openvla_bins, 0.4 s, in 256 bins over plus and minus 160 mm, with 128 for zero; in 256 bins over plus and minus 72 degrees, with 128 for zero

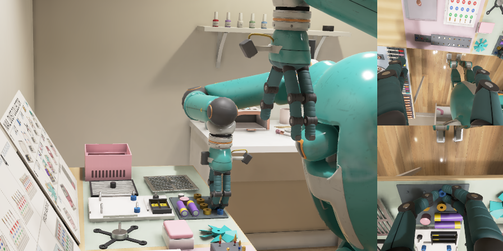R 70 195 1318, -5 98 21, 24 22 -95, 4, tips 0 -10 144, 12 11 146, -12 11 146. L 154 -8 851, -4 98 21, -25 -22 94, 126, tips 0 75 145, 12 -74 147, -12 -74 147. Base. Camera 481, 4 -98 -21

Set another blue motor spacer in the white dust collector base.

128 122 127 128 128 128 0 128 128 128 128 127 127 128 128 128 128 128 128 128 128 128 255 128 128 128 128 128 128 128 128 128 128 128 128
